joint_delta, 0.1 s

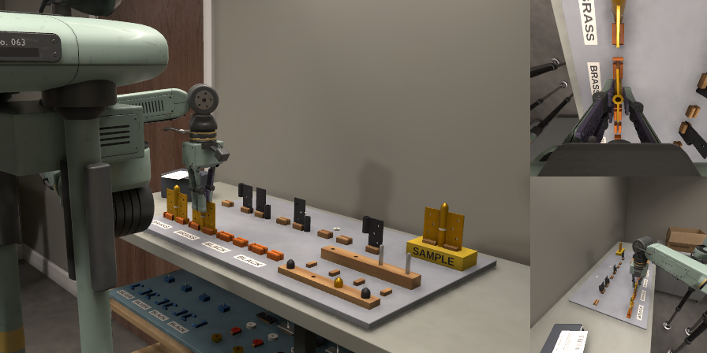R joints -87 104 73 120 70 97 60, 585 162 85, 0 0 -100, 99 -10 0, 14. Torso joints 618. Base. Camera -294 -798 425, 74 64 -21, 66 -75 2

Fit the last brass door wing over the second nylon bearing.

R500499501501501499500513
